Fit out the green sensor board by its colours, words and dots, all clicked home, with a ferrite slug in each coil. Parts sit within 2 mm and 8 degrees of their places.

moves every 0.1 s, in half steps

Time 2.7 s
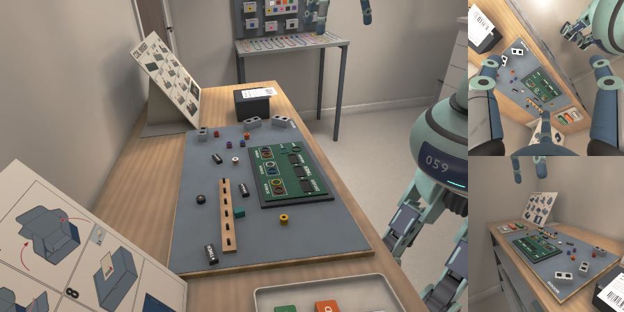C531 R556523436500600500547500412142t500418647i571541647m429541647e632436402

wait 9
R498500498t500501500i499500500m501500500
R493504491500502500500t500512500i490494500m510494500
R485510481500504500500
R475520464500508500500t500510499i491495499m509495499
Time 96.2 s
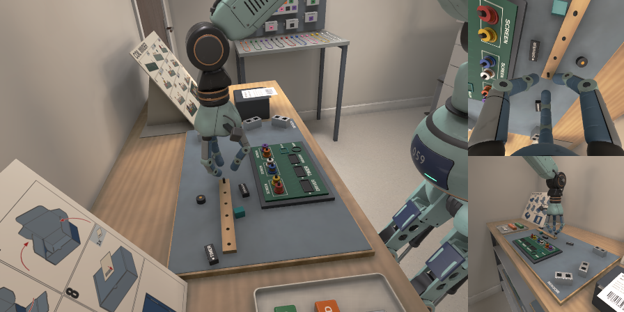C531 R487583382501600500400501509027t500479646i519511646m481511646e561476395

hold
hold
hold
R500516500t500504500i496498500m504498500
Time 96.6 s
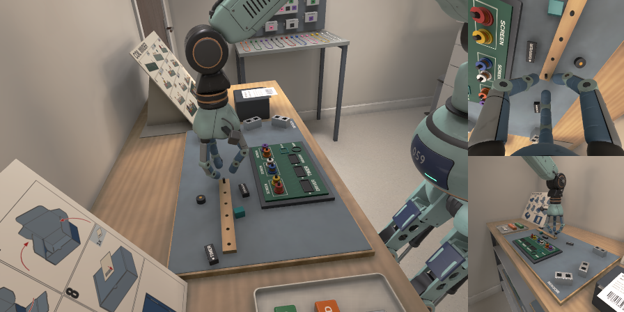C531 R487584381501600500400501510027t500479646i519511646m481511646e560477395

R500530500
R500530500t500504500m504498500
R500522500t500504500i496498500m504498500
R500514500t500504500i496498500m504498500
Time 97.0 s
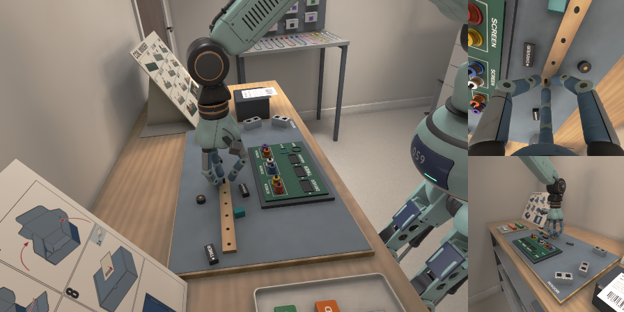C531 R487589381501600500400501510018t500483646i515509646m486508646e559480395

R500506500t500504500i496498500m504498500
Rt500504500i496497500m504497500
Rt500504500i496497500m504497500
Rt500504500i496497500m504497500
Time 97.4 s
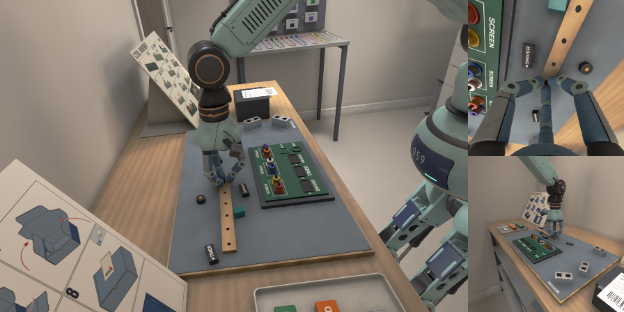C531 R487590381501600500400501510007t500488646i510506647m490506647e558480395

Rt500504500i496498500m504498500
Ri495498500
Rt500502498i496498497m504498497
R500500500t500505496i492495494m508495494
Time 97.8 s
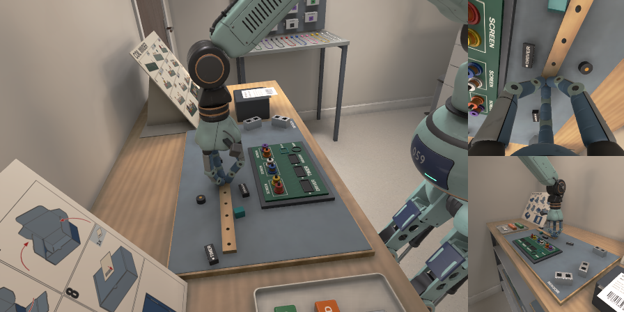C531 R487590381501600500400501510003t500490647i508505648m492505647e558480395

R500494500t500507496i491494493m510494493
R500484500
R502474502500500502500i492495495m509495495
R506470506
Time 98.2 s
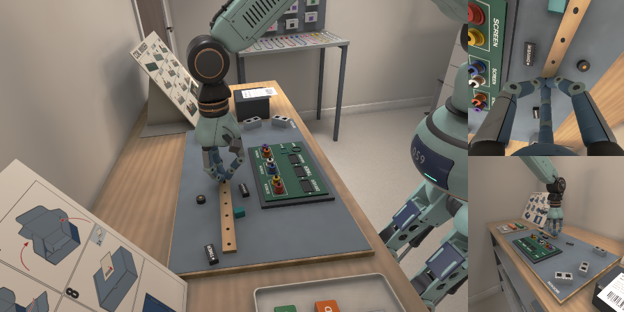C531 R487587381500600500400500510001t500491646i507504646m493504646e560478395

R520466524
R537468543
R550476556
R557486567
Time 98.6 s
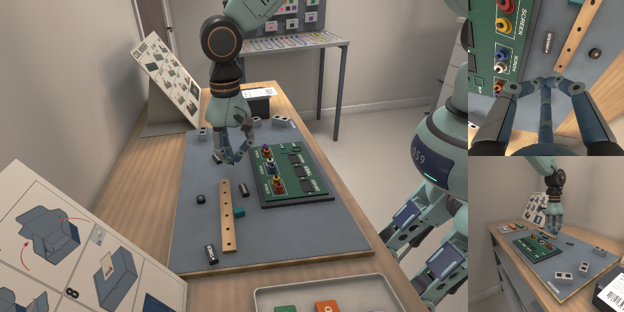C531 R494580389499600500400500510001t500491646i507504646m493504646e566469399

R559494569
R557498567500500498500
R555500564
R551502560
